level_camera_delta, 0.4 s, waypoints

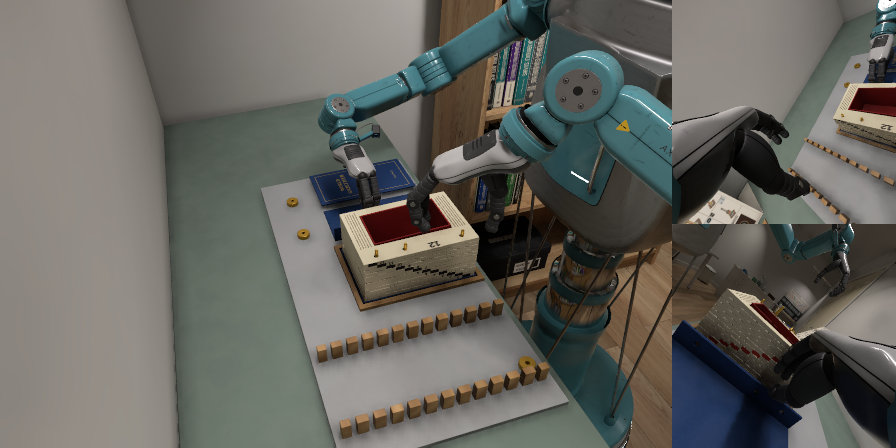R 30 676 862, 11 91 -41, 23 -42 -88, 17, tips 15 31 124, 24 63 125, 6 63 125. L 133 437 526, 0 100 1, 99 0 -16, 68, tips 15 -5 125, 24 -88 126, 6 -88 126. Base. Camera 748, -3 64 77, 100 5 0

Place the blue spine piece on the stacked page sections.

R500522500500500500501t500499500i500499500m500500500 L500500500500500500487t500495500i500507500m500506500 B500500500
